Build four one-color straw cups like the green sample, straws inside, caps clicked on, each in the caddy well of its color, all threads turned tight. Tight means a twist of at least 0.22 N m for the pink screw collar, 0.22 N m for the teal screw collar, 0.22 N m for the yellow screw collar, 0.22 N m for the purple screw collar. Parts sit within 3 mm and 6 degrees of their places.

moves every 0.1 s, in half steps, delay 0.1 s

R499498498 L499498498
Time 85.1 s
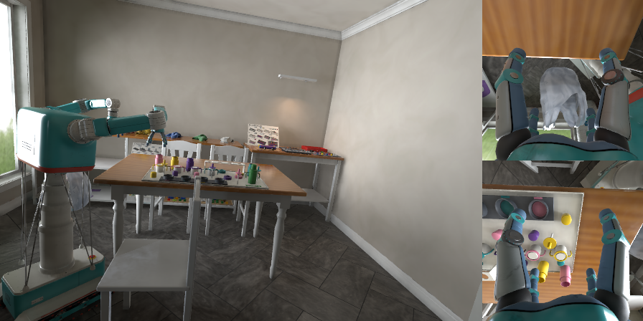C511 R374568669500600501418500557126t500427623i572500623m500572623r428500623e393526599 L287567699499600500582500443126t500573623i573500623m500427623r427500623e219525724

B499500503
B498500512
B496500525
R496496500 L495496498 B493500537
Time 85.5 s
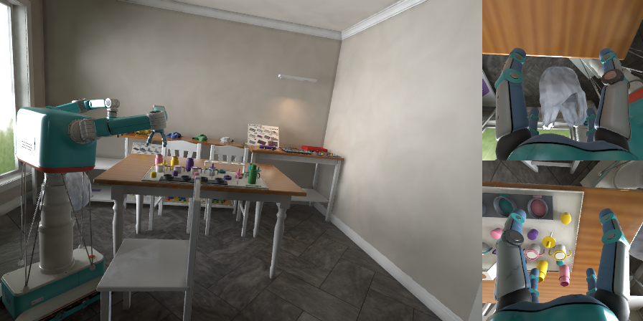C511 R373568671500600501417500555126t500427623i572500623m500572623r428500623e393526600 L285567699499600499583500445126t500573623i573500623m500427623r427500623e218525724

B490502547
B489503557
R500496500 B488505567
R499498503 L499498503 B487506576
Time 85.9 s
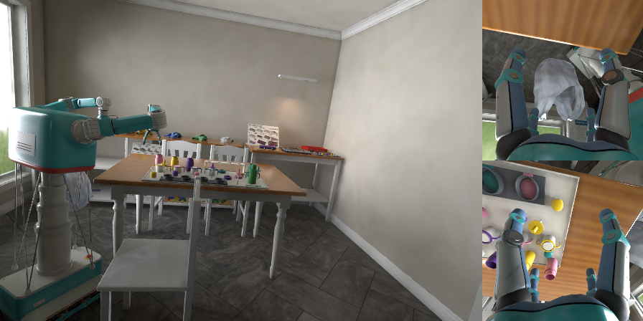C511 R359568682500600501409500541126t500427623i572500623m500572623r428500623e390526617 L267567697500600499591500459126t500573623i573500623m500427623r427500623e197525710

R498498501 L498498501 B486508584
B485510590
R498498501 B484512593
B484514594
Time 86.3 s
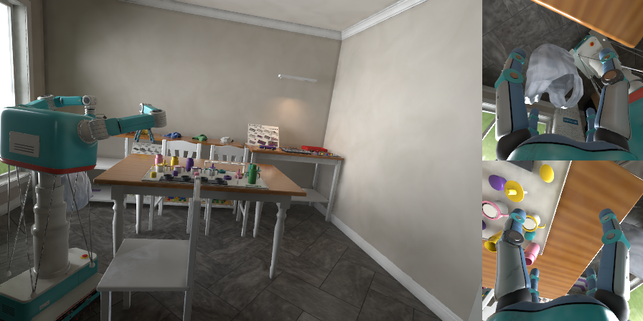C511 R342568694500600501403500525126t500427623i572500623m500572623r428500623e385526633 L249567692500600499597500475126t500573623i573500623m500427623r427500623e180525695

B484517592
L498498501 B485520587
B486522582
B488525571
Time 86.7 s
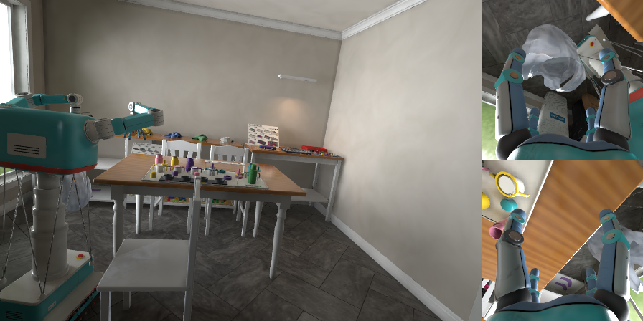C511 R318568705500600501400500503126t500427623i572500623m500572623r428500623e372526657 L228567682500600499600500498126t500573623i573500623m500427623r427500623e158525667

B489527558
L503498501 B491529541
R504498499 B493531527
R503496497
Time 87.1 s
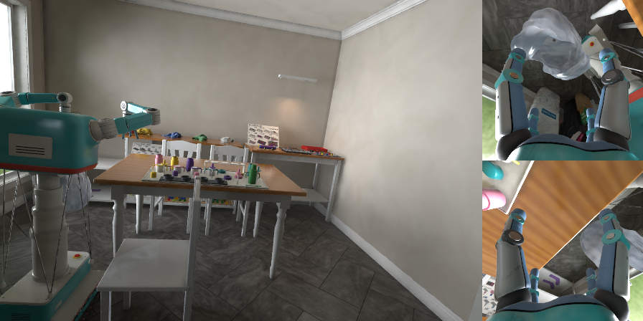C511 R306568710500600501400500492126t500427623i572500623m500572623r428500623e366526667 L219567677500600499600500508126t500573623i573500623m500427623r427500623e152525655

hold
L503496497
hold
hold
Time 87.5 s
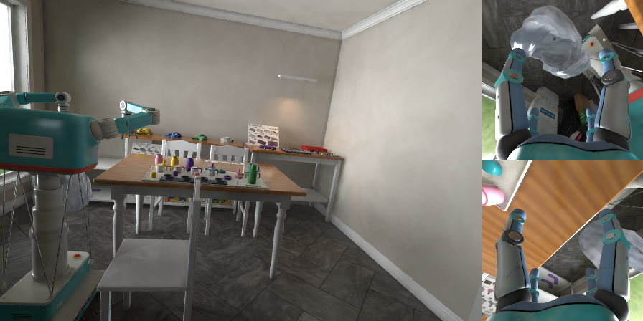C511 R306568710500600501400500491126t500427623i572500623m500572623r428500623e365525668 L219567677500600499600500509126t500573623i573500623m500427623r427500623e151525653

hold
hold
R513492506500518500500t500504500i496500500m500496500r504500500 B500500500
R528490517500538500500t500512500i488500500m500488500r512500500
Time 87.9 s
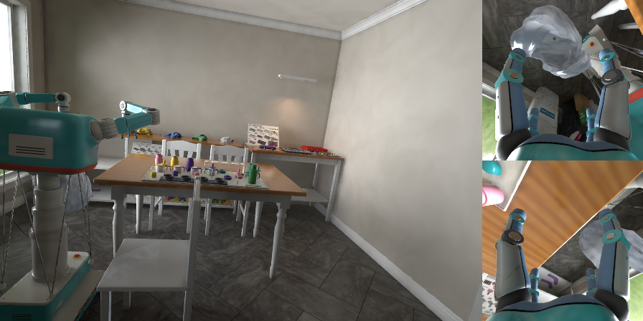C511 R306568710500600501400500492126t500428623i572500623m500572623r428500623e365526668 L218567677500600499600500509126t500573623i573500623m500427623r427500623e151525652

R545500528500558500500
R557510531500574500500t500510499i490500499m500490499r510500499
R561518536500580500500t500507499i490500499m500490499r510500499
R561524541500582500500t500506500i489500500m500489500r511500500
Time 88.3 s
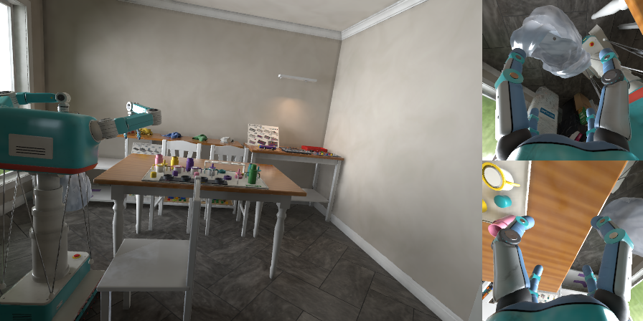C511 R316569716500600500408499539105t500441623i559500623m500559623r441500623e368526667 L218567676500600499600500509126t500573623i573500623m500427623r427500623e151525653

R560524539500582500500t500505500i488500500m500488500r512500500e514506492
R561524536500582500500t500506500i488500500m500487500r513500500e510502494
R562522538502582499500t500507500i489500500m500489500r511500500 L501496497
R562526538499582498500t500508500i495500500m500495500r505500500
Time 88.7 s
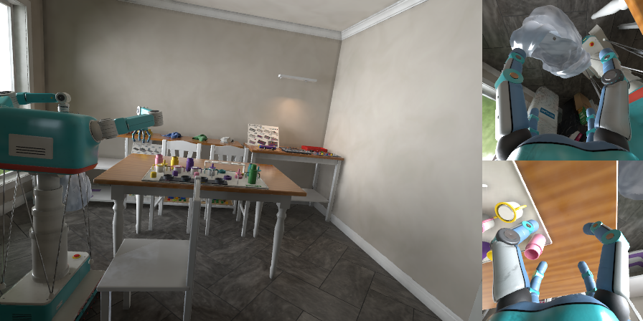C511 R330575725499600500449499586084t500448623i546500623m500546623r455500623e371528665 L218567676500600499600500509126t500573623i573500623m500427623r427500623e151525652

R560526539499582498500t500508500i495500500m500496500r504500500
R560524539500582500500t500508500
R559526537500580500500t500502500i490500499m500490499r510500499
R559528537501580497500t500516497i473500492m500472492r528500492
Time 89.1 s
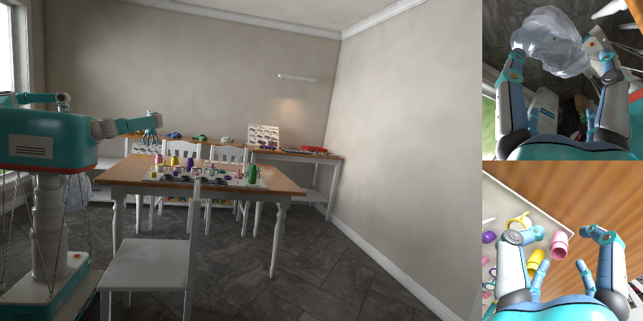C511 R344581734499600500510500600070t500457623i540500623m500541623r459500623e370531666 L219567677500600499600500509126t500573623i573500623m500427623r427500623e151525653

R557528536501576497500t500505499i494500499m500494499r506500499
R551528532502568499500t500501500i507500501m500507501r493500501
R537524522500548500500
R520518512500528500500
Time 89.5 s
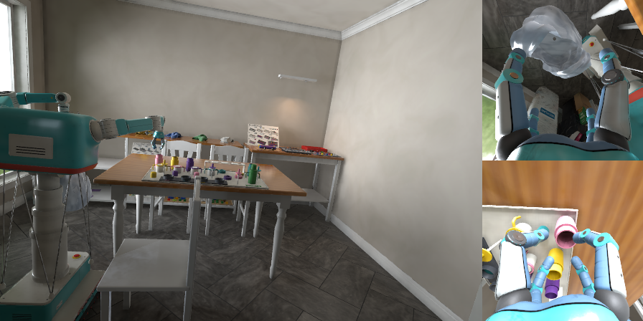C511 R356589742500600500562500578060t500462622i535500622m500535623r465500623e365537670 L219567677500600499600500509126t500573623i573500623m500427623r427500623e151525653

R506508504502512499500
R502500499502504499500
hold
hold
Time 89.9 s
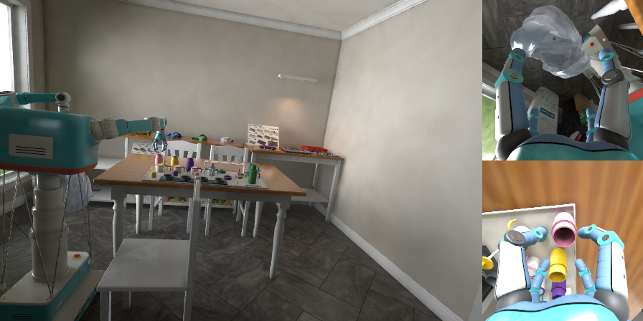C511 R357590743500600500567500574065t500460623i539500623m500539623r461500623e364538671 L219567677500600499600500509126t500573623i573500623m500427623r427500623e151525653

hold
hold
hold
hold
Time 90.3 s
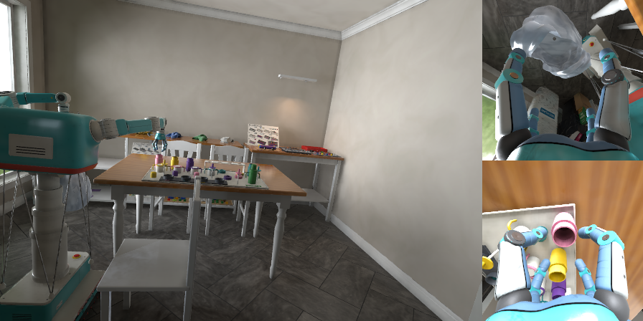C511 R357591743500600500567500575065t500460623i539500623m500539623r461500623e365538671 L219567677500600499600500509126t500573623i573500623m500427623r427500623e151525653

hold
R501494497
hold
hold
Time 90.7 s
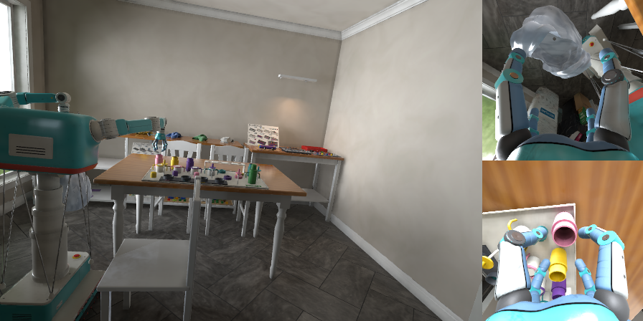C511 R357590743500600500567500575065t500460623i539500623m500539623r461500623e365538670 L219567677500600499600500509126t500573623i573500623m500427623r427500623e151525653

R497496499
hold
R500500500
R501514502e494500502
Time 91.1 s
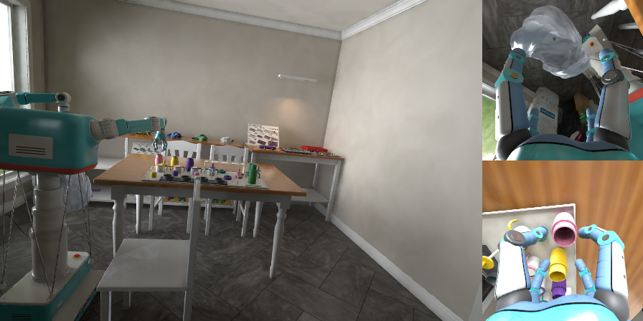C511 R357590743500600500567500574065t500460623i539500623m500539623r461500623e365538670 L219567677500600499600500509126t500573623i573500623m500427623r427500623e151525653

R499530503e492512507
R497538503e493522505 L499498498
R498542501e496526506
R502534499e497516503
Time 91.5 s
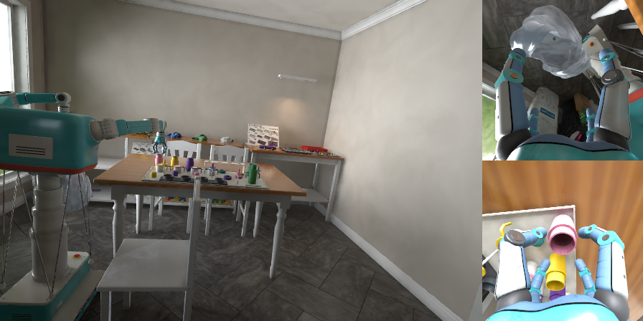C511 R357599744500600500567500575065t500460623i539500623m500539623r461500623e363542672 L219567677500600499600500509126t500573623i573500623m500427623r427500623e151525653

R501526497e499512503
R499514498
hold
hold
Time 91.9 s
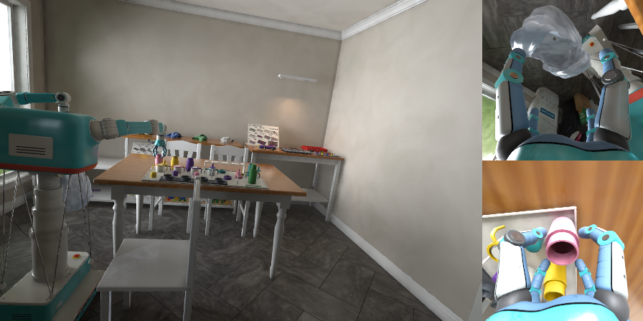C511 R357603744500600500567500575065t500460623i539500623m500539623r461500623e363543672 L219567677500600499600500509126t500573623i573500623m500427623r427500623e151524653

Rt500504500i496500500m500496500r504500500
Ri495500500m500495500r505500500
Rt500504500
Rt500504500i495500500m500495500r505500500
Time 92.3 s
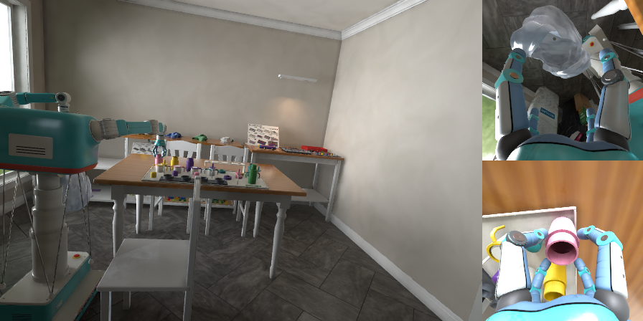C511 R357603744500600500567500575059t500463623i536500623m500536623r464500623e363543672 L219567677500600499600500509126t500573623i573500623m500427623r427500623e151524653

Rt500504500i495500500m500495500r505500500
Rt500504500i495500500m500495500r505500500
Rt500504500i495500500m500495500r505500500
Rt500504500i496500500m500495500r505500500
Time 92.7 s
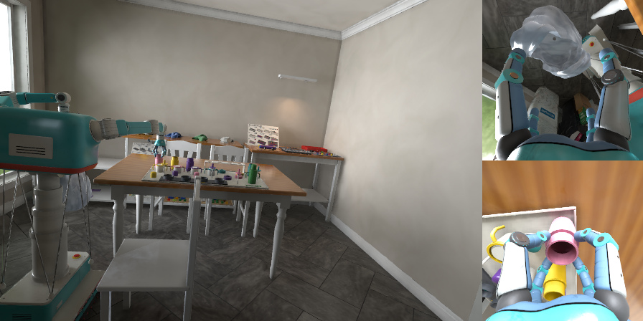C511 R357603744500600500567500575050t500468623i531500623m500531623r469500623e363543672 L219567677500600499600500509126t500573623i573500623m500427623r427500623e151524653

Rt500504500i496500500m500495500r505500500
Rt500504500i501500500m500498500r499500500
Rt500505498i491500497m500492497r509500497
Rt500511496i482500493m500482493r518500493
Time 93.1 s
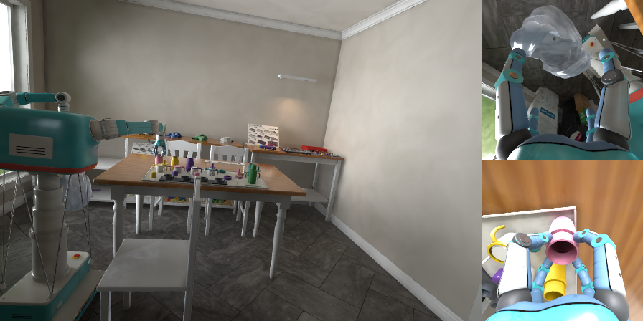C511 R357603744500600500567500575045t500471623i530500623m500529623r470500623e363543672 L219567677500600499600500509126t500573623i573500623m500427623r427500623e151524653

Rt500517493i474500489m500475488r526500488
Ri476500489m500476489r525500489
hold
Ri477500490
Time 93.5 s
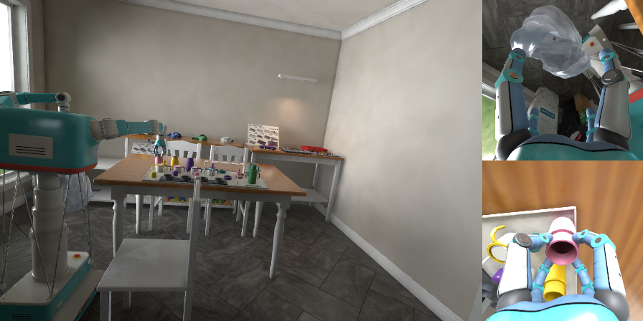C511 R357603744500600500567500575042t500472623i527500622m500527622r472500622e363543672 L219567677500600499600500509126t500573623i573500623m500427623r427500623e151524653

hold
R501494497r524500490
R501478497
R501454497
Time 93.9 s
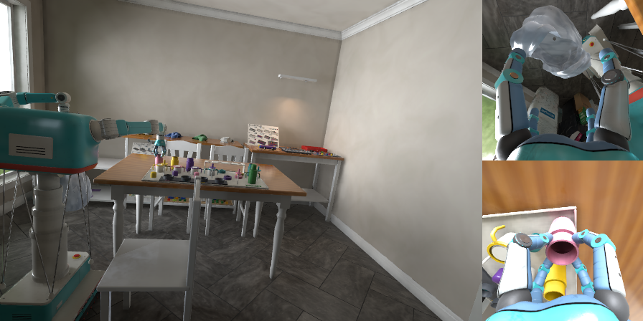C511 R357602744500600500567500575042t500472623i527500622m500527622r472500622e363543672 L219567677500600499600500509126t500573623i573500623m500427623r427500623e151524653

R500426496
R506406487
R517396467
R528402446500498500500
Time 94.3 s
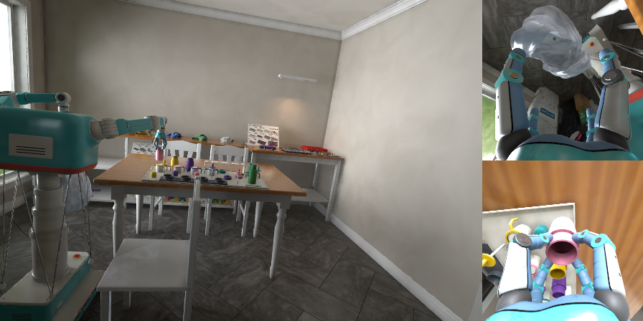C511 R358586742500600500567500575042t500472623i527500622m500527622r472500623e365536670 L218567677500600499600500509126t500573623i573500623m500427623r427500623e151524653

R542428421
R550456403498498501500e590466418
R554476395498498501500e587476408
R555488393e578484403
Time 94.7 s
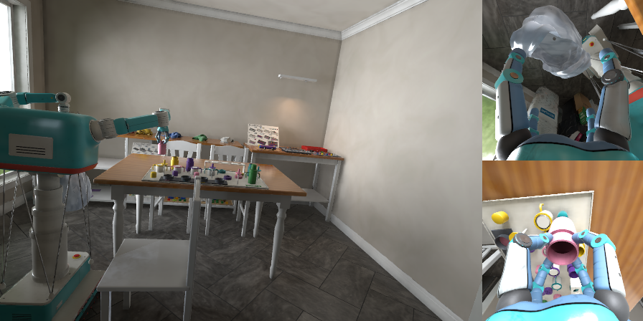C511 R369572721500600500566500576042t500472623i527500622m500527622r472500623e386526651 L219567677500600499600500509126t500573623i573500623m500427623r427500623e151525653

R555494393500498500500e568486398
R555496393e556486397
R555494393498498501500
R557494392498498501500
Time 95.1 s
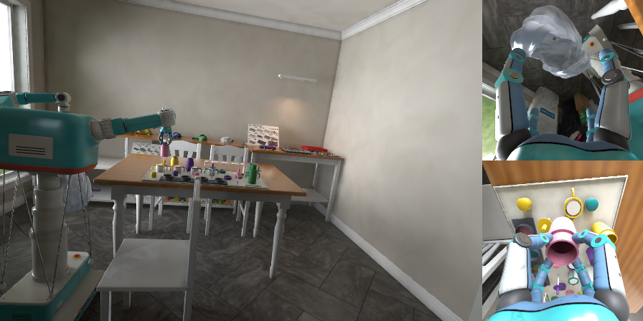C511 R380572701500600501565499576042t500472623i527500622m500527622r472500623e397524633 L219567677500600499600500509126t500573623i573500623m500427623r427500623e151525653

R556500395498498501500
R554510397
R547536406500498500500
R540560422
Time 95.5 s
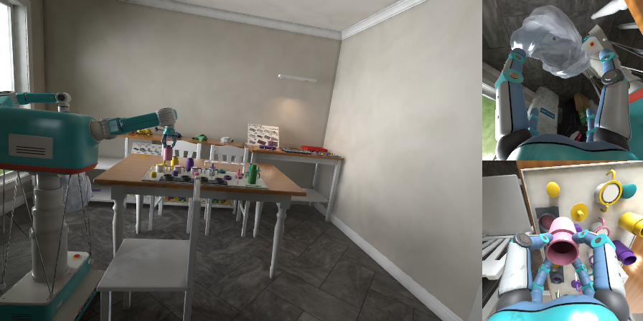C511 R392574678500600500564500577042t500472623i527500622m500527622r472500623e403521609 L219567677500600499600500509126t500573623i573500623m500427623r427500623e151525653

R527570449
R515568473e501506485
R506552489
R503532497
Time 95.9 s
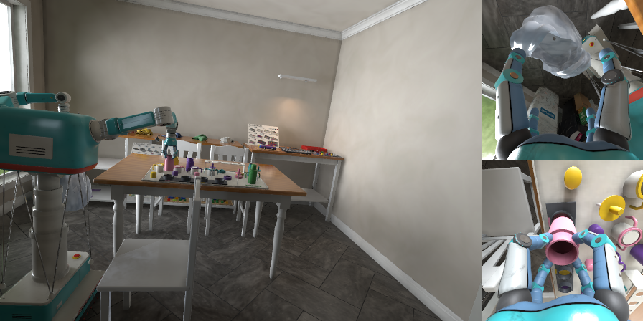C511 R397590668500600500563500578042t500472623i527500622m500527622r472500623e403520597 L219567677500600499600500509126t500573623i573500623m500427623r427500623e151525653

R499516498
hold
hold
hold
hold
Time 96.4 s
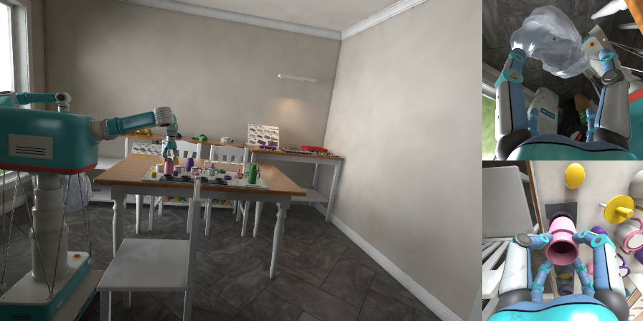C511 R397593668500600500563500577042t500472623i527500622m500527622r472500623e403520598 L219567677500600499600500509126t500573623i573500623m500427623r427500623e151525653

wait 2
R501502497
R503508497
R503512497
R501514497
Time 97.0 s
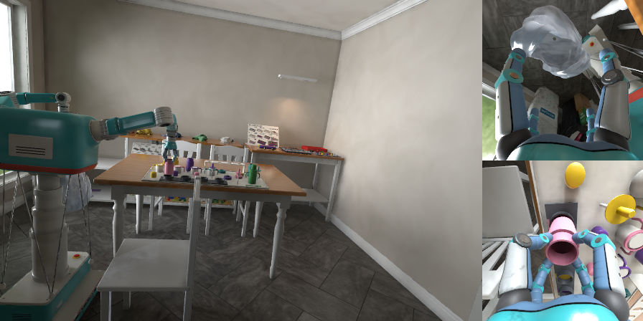C511 R397594668500600500563500577042t500472623i527500622m500527622r472500623e403520598 L219567677500600499600500509126t500573623i573500623m500427623r427500623e151525653

R499520498
R499526498
R499522498
R499514498
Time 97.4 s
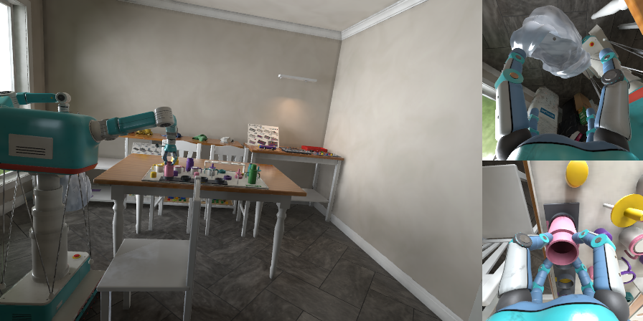C511 R397599668500600500563500577042t500472623i527500622m500527622r472500623e403521600 L219567677500600499600500509126t500573623i573500623m500427623r427500623e151525653

R499506498
hold
hold
hold
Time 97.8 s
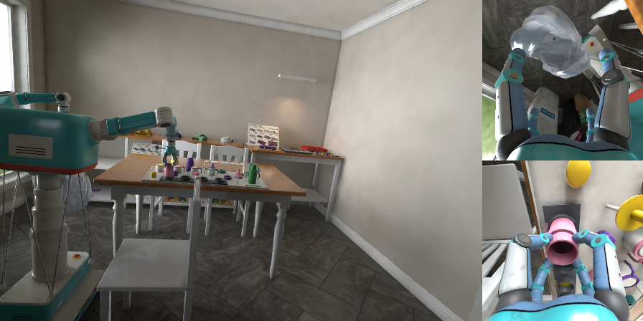C511 R397601668500600500563500577042t500472623i527500622m500527622r472500623e403521600 L219567677500600499600500509126t500573623i573500623m500427623r427500623e151525653

Rt500508497i488500496m500488496r513500496
R502498499t500501500i499500500m500499500r501500500
Rt500498500i501500500m500501500r499500500
Rt500497500i502500500m500502500r498500500
Rt500496500i503500500m500503500r497500500
Rt500492500i509500500m500509500r492500500
Ri510500500m500510500r491500500
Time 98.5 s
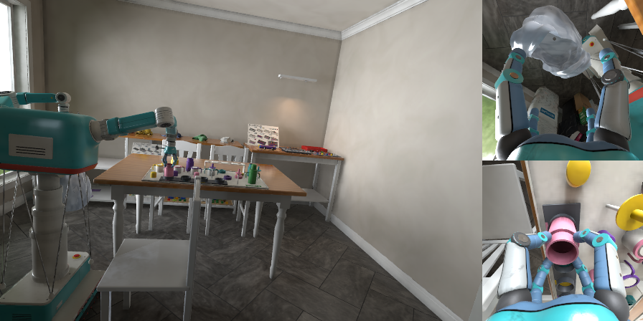C511 R397601668500600500563500578048t500468623i530500623m500530623r470500623e403521600 L219567677500600499600500509126t500573623i573500623m500427623r427500623e151525653

Rt500494500i508500500
hold
hold
hold
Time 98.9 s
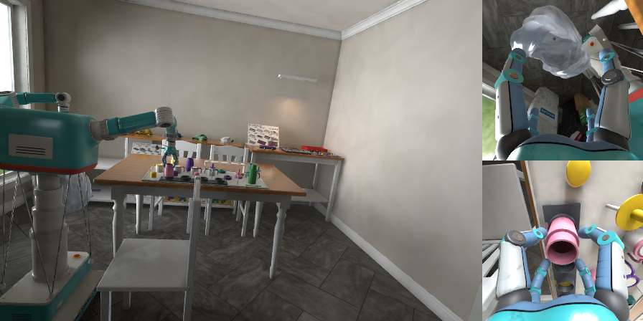C511 R397601668500600500563500577065t500461623i539500623m500539623r461500623e403521600 L219567677500600499600500509126t500573623i573500623m500427623r427500623e151525653

hold
R500478500
R498458507
R495446532502506499500
R492446563502512499500
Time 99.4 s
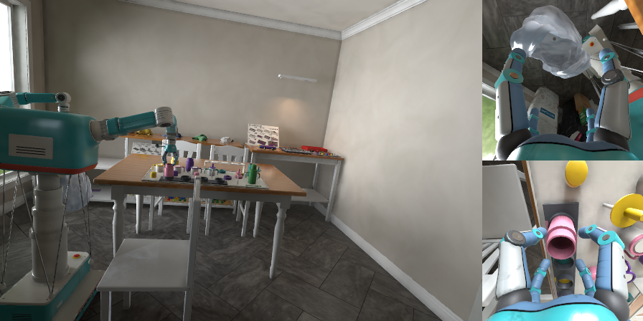C511 R397597669500600500563499578065t500461623i540500623m500540623r461500623e403520600 L219567677500600499600500509126t500573623i573500623m500427623r427500623e151525653

R488466595504516499500
R486488613506520498500
R484498618507520497500
R484500618508520499500e476520604
